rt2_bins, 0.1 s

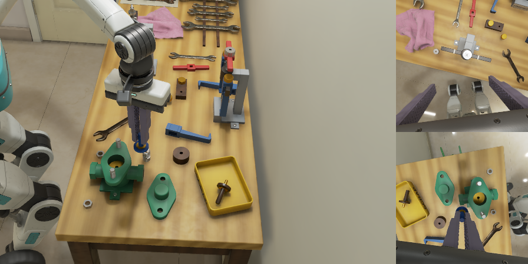R 410 -448 140, 1 0 -100, -77 64 -1, 11. L 441 -4 237, 0 0 -100, 0 -100 0, 128. Base. Camera 249 -1085 863, 30 62 -73, 93 -36 7

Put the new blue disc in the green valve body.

0 114 128 129 128 128 128 243 128 128 128 128 128 128 0 128 128 128
